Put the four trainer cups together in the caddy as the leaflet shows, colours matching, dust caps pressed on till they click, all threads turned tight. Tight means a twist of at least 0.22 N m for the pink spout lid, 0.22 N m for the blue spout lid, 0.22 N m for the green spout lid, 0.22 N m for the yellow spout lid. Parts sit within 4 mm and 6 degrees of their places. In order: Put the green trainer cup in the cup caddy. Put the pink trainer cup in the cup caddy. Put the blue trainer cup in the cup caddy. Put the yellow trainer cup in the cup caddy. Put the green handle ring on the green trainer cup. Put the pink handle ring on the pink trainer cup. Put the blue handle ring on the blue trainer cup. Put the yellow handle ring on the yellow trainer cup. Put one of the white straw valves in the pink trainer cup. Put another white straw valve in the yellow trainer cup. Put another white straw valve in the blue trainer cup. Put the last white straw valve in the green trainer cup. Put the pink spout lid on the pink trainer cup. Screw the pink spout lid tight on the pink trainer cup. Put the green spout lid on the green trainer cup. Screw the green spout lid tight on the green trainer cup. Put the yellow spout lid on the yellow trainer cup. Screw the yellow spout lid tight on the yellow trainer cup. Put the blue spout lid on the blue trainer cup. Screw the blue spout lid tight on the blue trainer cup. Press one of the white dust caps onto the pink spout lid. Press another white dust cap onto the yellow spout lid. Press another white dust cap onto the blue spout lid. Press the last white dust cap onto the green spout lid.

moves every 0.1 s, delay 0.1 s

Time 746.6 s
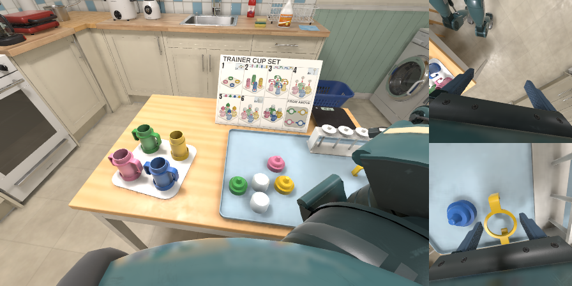C545 R639624345500600500513500599080e624548274 L394545236500600500415500447110e390516166 E468545

R500500500500500500460
R500500500500500500460
R500500500500500500490
R500500500500500500490
R500496500500500500490
R500489500e500501495
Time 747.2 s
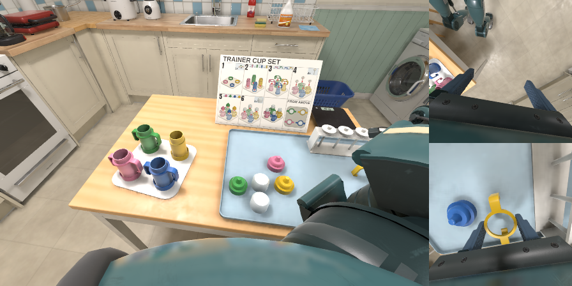C545 R639624345500600500513500599063e624548274 L394545236500600500415500447110e390516166 E468545

R496477500
R490463502
R479456503e501491495
R464457505e501493498
R452464507e500495503
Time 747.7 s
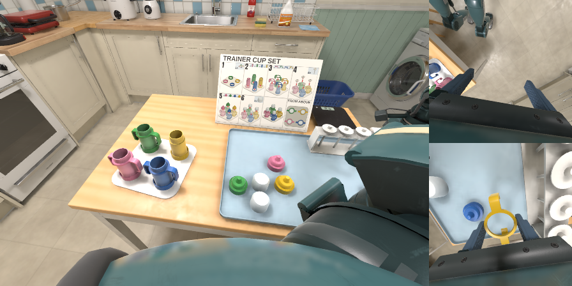C545 R632606346500600501514499599063e624545271 L394544236500600500415500447110e390515166 E468545

R443472508499501500500e500496509
R438479510e499497518
R436486509499502501500e499499521
R436490510500502501500e497499527
R437495509e495499532
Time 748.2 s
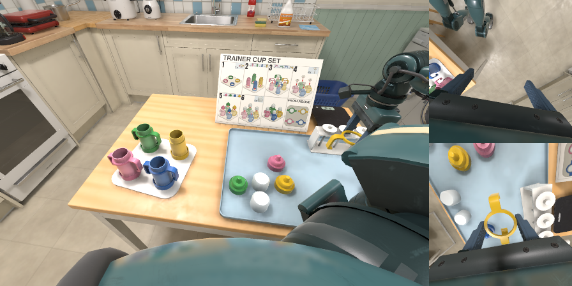C545 R598593351500600500516500599063e624542280 L394543236500600500415500447110e390515166 E468545

R436496509500501500500e492498538
R435496509500502500500e489499542
R436496509500502501500
R436496509500502501500
R436497509500502500500
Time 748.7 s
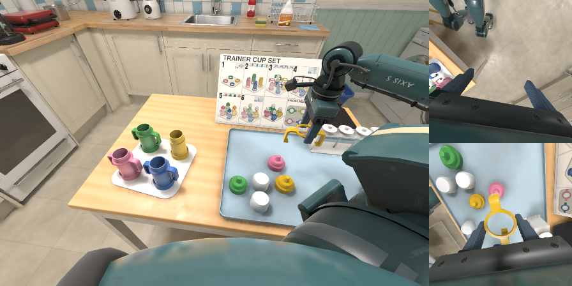C545 R567592355500600500519500598063e619542298 L394544236499600500415499447110e390515166 E468545

R436497509500502500500
R436496510500502500500
R438496510500502500500
R436497510500502500500e455496543
R436497510500502501500e451494539
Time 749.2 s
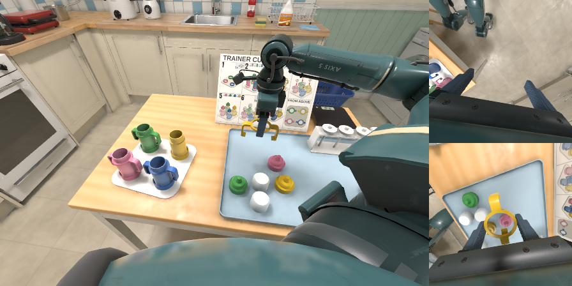C545 R532590360501600500522500597063e602541324 L394544236499600500415499447110e390515166 E468545

R436496510501502501500
R436496510
R436496510501501500500
R437497510501502500500
R436498510
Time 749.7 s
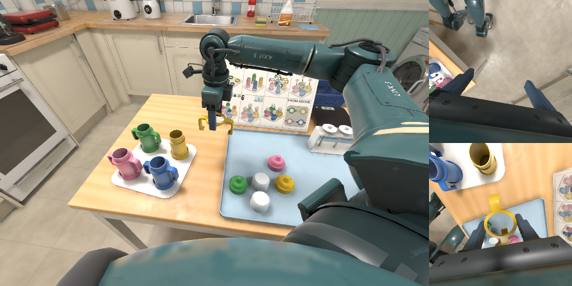C545 R494588366501600500526500597063e566539344 L394543236499600500415499447110e390515166 E468545

R436500510
R443506510501501501500
R453514508
R468524506
R486533504
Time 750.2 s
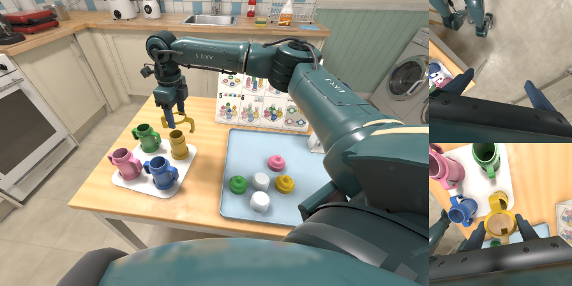C545 R468591369500600500527500596063e542539347 L394544236499600500415499447110e390515166 E468545

R497534502
R501527501500500500500
R501515500
R500506500
hold
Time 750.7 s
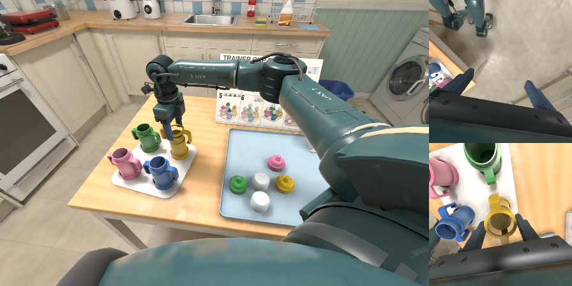C545 R466604370500600500527500596063e537546346 L394544236500600500415500447110e390515166 E468545

hold
R501500500
hold
hold
hold
R500506499
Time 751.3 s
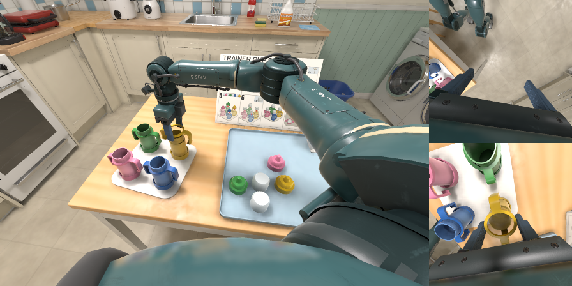C545 R466605370500600500527500596063e537546346 L394543236500600500415500447110e390515166 E468545

R500512499
R500516499
R500516500e498502500
R500515500e500503499
R500512500
